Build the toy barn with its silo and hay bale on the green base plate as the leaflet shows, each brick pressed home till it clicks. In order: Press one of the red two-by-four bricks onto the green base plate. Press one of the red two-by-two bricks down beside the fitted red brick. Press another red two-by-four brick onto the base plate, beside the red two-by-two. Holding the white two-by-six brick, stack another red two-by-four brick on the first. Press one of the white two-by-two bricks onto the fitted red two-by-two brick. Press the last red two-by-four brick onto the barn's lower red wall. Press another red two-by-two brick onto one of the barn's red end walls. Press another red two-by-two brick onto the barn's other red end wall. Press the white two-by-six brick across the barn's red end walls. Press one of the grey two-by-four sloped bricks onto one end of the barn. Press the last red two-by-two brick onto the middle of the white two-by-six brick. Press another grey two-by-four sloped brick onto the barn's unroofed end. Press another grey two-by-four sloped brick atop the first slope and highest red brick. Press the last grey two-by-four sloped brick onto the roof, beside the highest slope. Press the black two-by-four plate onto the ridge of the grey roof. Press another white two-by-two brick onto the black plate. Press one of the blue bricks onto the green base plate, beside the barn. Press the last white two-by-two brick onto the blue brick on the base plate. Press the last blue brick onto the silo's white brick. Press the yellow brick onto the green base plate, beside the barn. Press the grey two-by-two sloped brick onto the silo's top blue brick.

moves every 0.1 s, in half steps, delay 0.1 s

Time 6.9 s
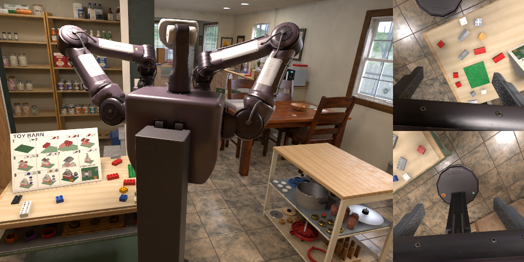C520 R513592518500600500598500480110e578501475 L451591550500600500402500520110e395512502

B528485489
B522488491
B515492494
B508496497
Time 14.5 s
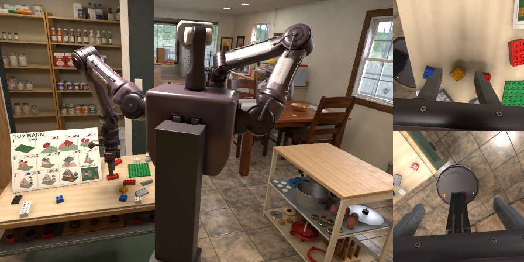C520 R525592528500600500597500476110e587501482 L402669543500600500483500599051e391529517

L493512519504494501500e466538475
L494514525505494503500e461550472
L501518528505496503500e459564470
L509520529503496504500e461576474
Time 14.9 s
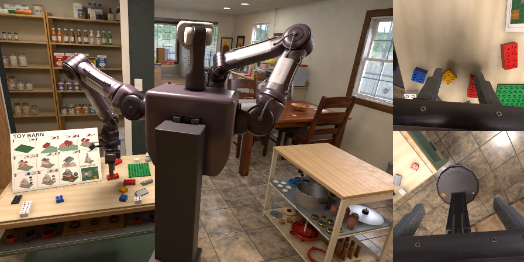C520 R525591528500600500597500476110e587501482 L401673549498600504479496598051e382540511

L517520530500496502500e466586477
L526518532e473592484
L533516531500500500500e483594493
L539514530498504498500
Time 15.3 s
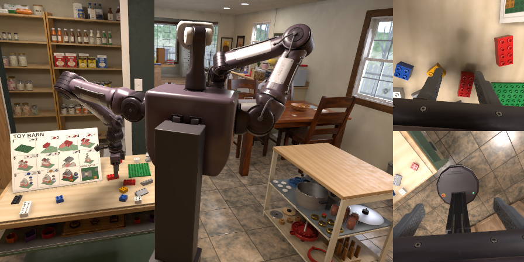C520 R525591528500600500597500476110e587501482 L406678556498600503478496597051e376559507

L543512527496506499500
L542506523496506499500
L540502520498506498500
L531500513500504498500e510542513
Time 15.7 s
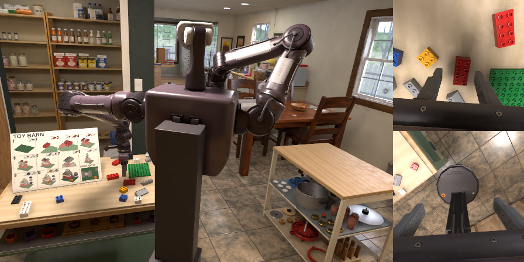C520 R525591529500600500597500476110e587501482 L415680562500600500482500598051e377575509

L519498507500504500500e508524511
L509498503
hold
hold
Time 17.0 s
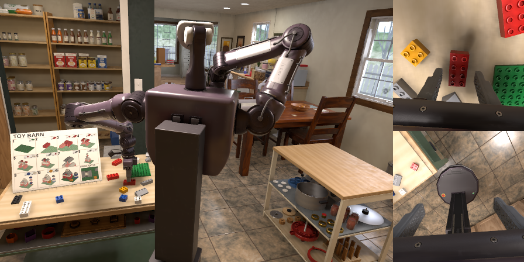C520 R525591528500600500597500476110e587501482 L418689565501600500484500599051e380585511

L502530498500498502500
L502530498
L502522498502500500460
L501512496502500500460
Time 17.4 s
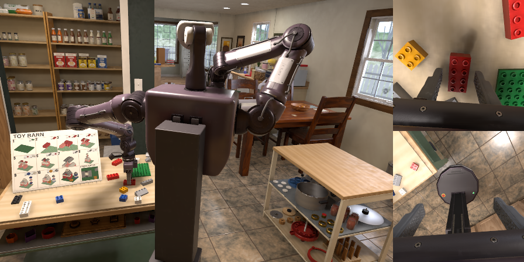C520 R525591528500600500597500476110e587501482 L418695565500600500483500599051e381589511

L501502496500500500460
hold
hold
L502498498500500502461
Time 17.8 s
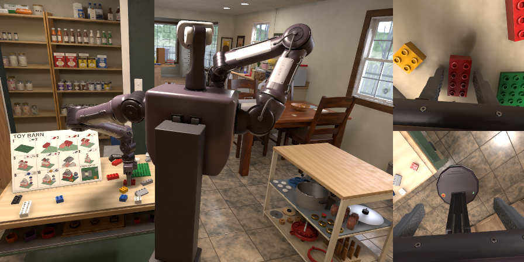C520 R525591528500600500597500476110e587501482 L418696564500600500483500599033e381589511

hold
hold
L502494498
L502476498
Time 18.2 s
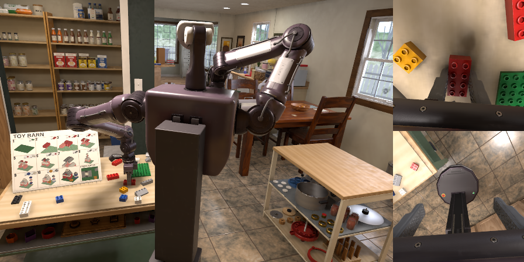C520 R525591528500600500597500476110e587501482 L418696564500600500483500599031e381589511

L503454506
L516450538500496498500
L528456572500490500500
L533474592500486500500
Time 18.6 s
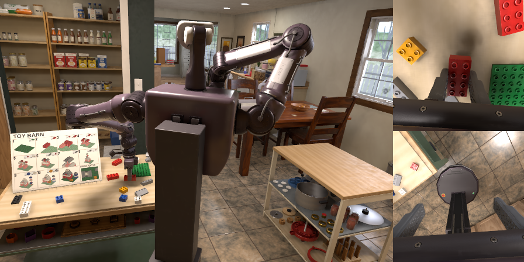C520 R525591528500600500597500476110e587501482 L420687570500600500481500598031e384591515

L535490591500488500500e557548566
L529506566500492500500e546524557
L516514538500494502500
L506510513
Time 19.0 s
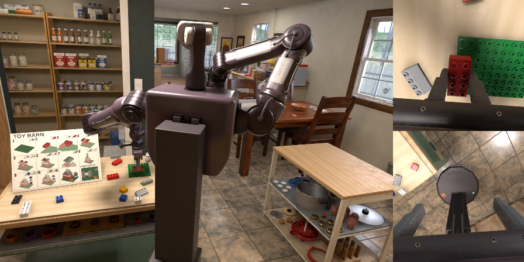C520 R525592529500600500597500476110e587501482 L427687588500600499473501596031e393598526

hold
L501498496502500500500
hold
L502500498
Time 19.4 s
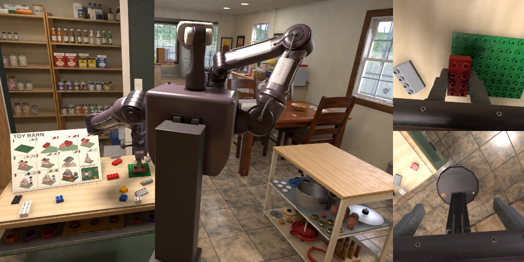C520 R525591528500600500597500476110e587501482 L427687589500600500472500596031e394599526

L502508498
L502518498
L502518498
L501514496
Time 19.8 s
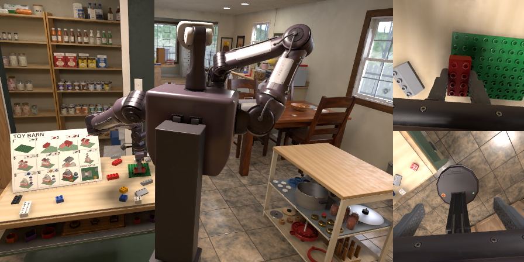C520 R525592529500600500597500476110e587501482 L427690589500600500473500596031e395600526

L501510496
L502506498
L502504498
L502502498
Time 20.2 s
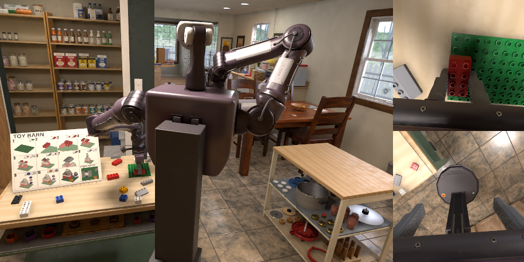C520 R525591528500600500597500476110e587501482 L427693589500600500472500596031e395601526

L501502496
L501504496
L500508498
L500514498
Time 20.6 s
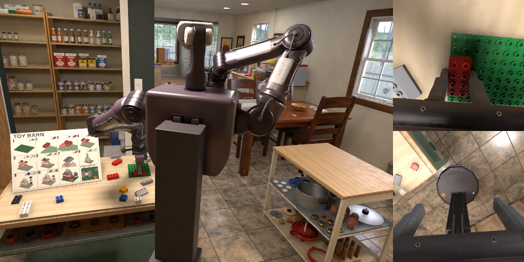C520 R525591528500600500597500476110e587501482 L427693589500600500472500596031e395601526

L500522498
L500526498
L500526498
hold
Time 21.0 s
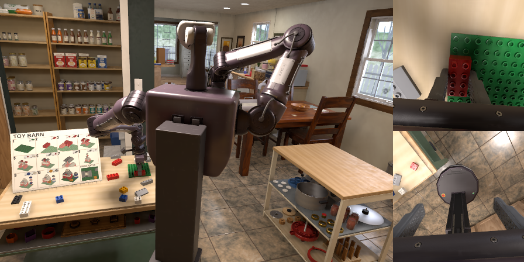C520 R525591528500600500597500476110e587501482 L427694589500600500472500596031e396602527

hold
L499512496
L499502496500502500514
L499500496
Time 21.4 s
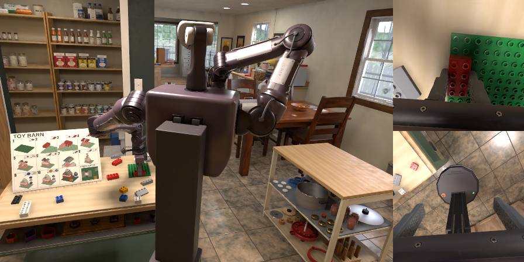C520 R525592528500600500597500476110e587501482 L427694589500600500473500596031e395601527

L501500496500500500500
hold
hold
hold
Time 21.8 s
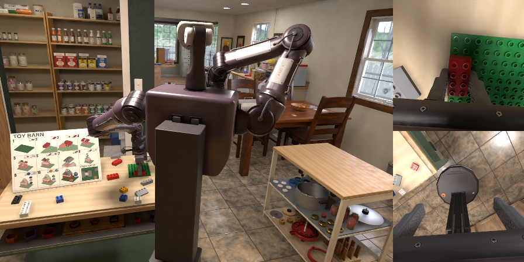C520 R525591528500600500597500476110e587501482 L427695589500600500473500596045e395601526

L502492498
L502470500
L512450502500504500500
L551454514500516500500e518482536
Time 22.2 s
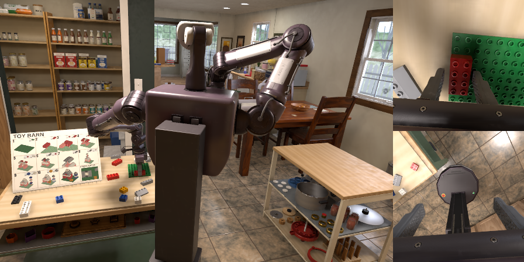C520 R525591529500600500597500476110e587501482 L427690589500600500473500596045e394600527

L592470531500528500506e545480566
L612488538500534500500e566482578
L607502537500532502500e575490571
L576512528500524502500e564502546
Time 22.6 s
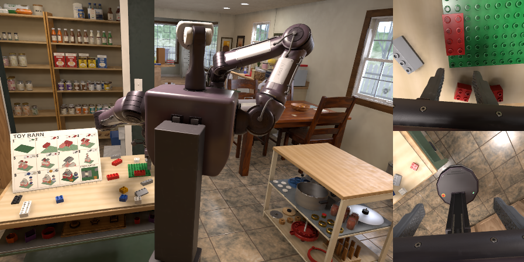C520 R525591528500600500597500476110e587501482 L447686596500600500494500600048e407596541

L545518515500514500500e545508525
L519514503
L506504497502502500500
hold
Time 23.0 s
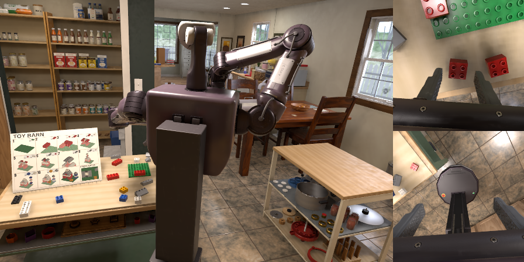C520 R525591528500600500597500476110e587501482 L456689600500600500504500600051e412597544

hold
L502514498500500500500
L504530497
L503530495
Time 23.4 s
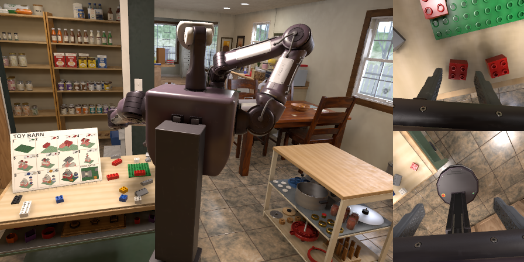C520 R525591528500600500597500476110e587501482 L456692600500600500504500600051e413598544

L501522496500500500460
L499512496500502500460
L500502498500500500460
L502498498
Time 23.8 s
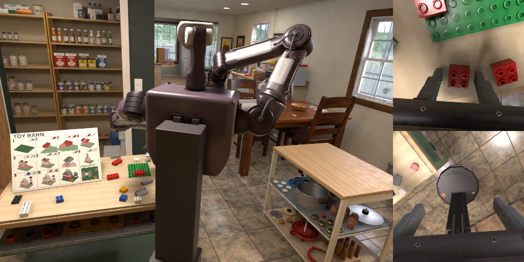C520 R525591528500600500597500476110e587501482 L456696600500600500505500600050e415600544

L504498497500500500460
L502498498500500500469
L502494498
L499474496502502500500
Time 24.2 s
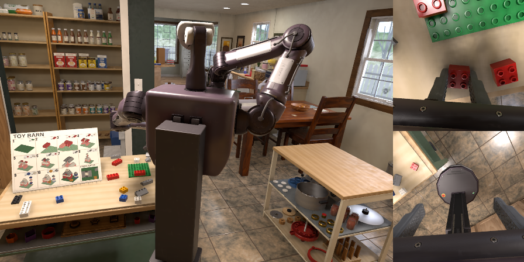C520 R525591528500600500597500476110e587501482 L456696600500600500504500600031e415600544

L495454497502508500500
L469450495500532500500
L444460491498558500500
L429474489500572500500
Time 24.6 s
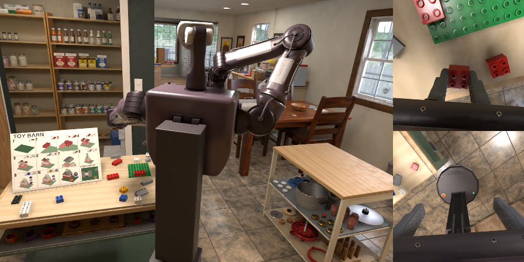C520 R525591528500600500597500476110e587501482 L451687599500600500522500598031e407594543

L425488490500576500500
L426492492500576500500
L430494491500576500500
L432498491502574500500
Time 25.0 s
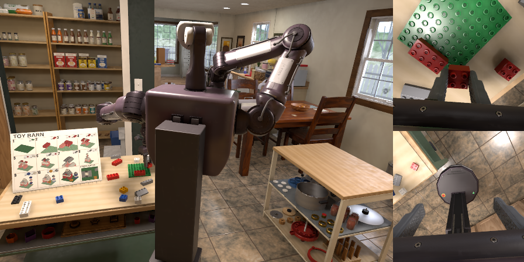C520 R525591528500600500597500476110e587501482 L434685598500600500572500569031e398589538

L436502490502568502500
L452508492500552502500
L471514495500532500500
L488510498500514500500
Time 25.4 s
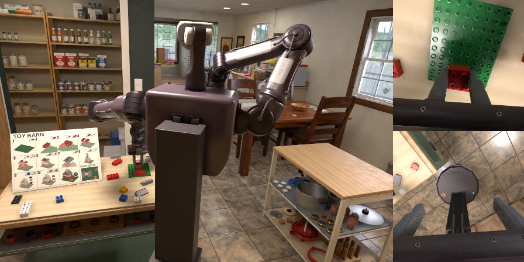C520 R525591528500600500597500476110e587501482 L422686596500600500595500531031e394586535

L497504496
hold
hold
hold
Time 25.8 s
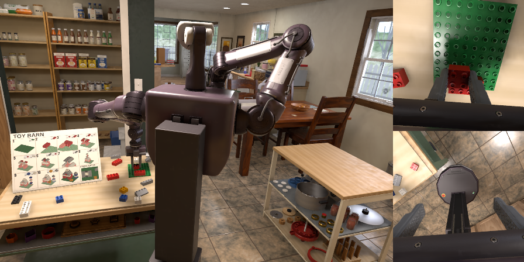C520 R525591528500600500597500476110e587501482 L421688596500600500596500527031e394587534

hold
L500500500
L501502504
L502508502
L504514497
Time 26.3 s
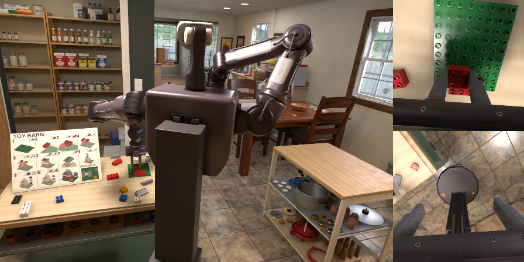C520 R525591528500600500597500476110e587501482 L421688597500600500596500528031e395587535

L501516494
L501512494
L501508496
L501506496
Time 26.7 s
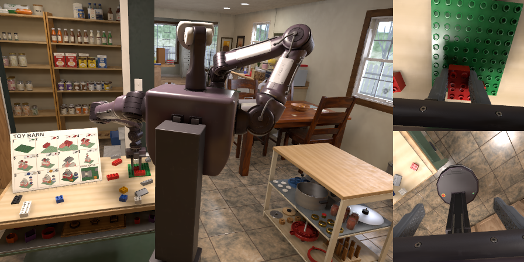C520 R525591528500600500597500476110e587501482 L421692596500600500596500528031e396589535

L502504498
L502502498
L502502498
L502504498
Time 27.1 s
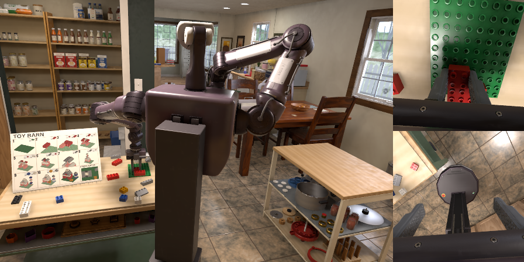C520 R525591528500600500597500476110e587501482 L421693596500600500596500528031e396589535

L502508498
L502512498
L501516496
L502516498
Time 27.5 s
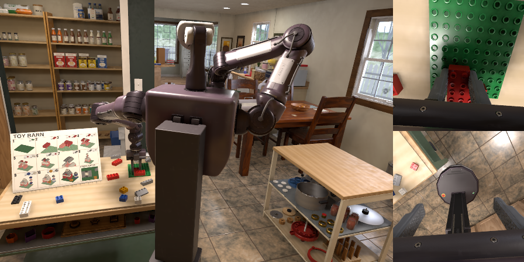C520 R525591528500600500597500476110e587501482 L421694596500600500596500527031e397590536

L501514496
hold
hold
L501506496
L501500496500500500514
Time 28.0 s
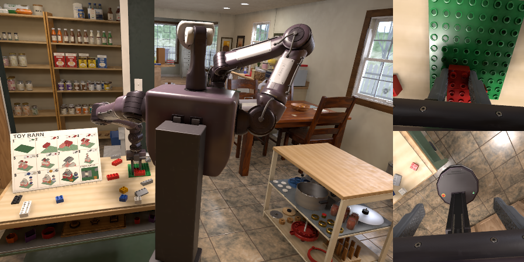C520 R525592528500600500597500476110e587501482 L421694596500600500596500527031e397590536

hold
hold
hold
hold
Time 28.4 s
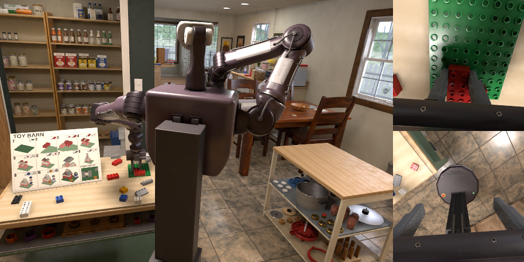C520 R525591528500600500597500476110e587501482 L421694596500600500596500527034e397590535

hold
L500492498
L497468496
L486446488500496500500
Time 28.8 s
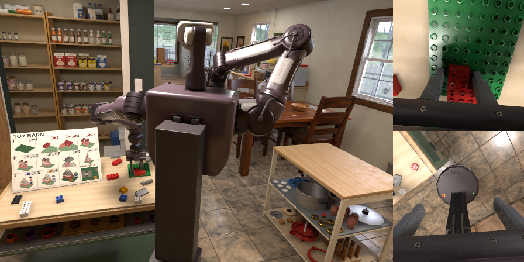C520 R525591529500600500597500476110e587501482 L421694596500600500596500527045e395588535

L447452464500488500500
L409472440500478500537
L391492431500474500500
L396504434500476498500
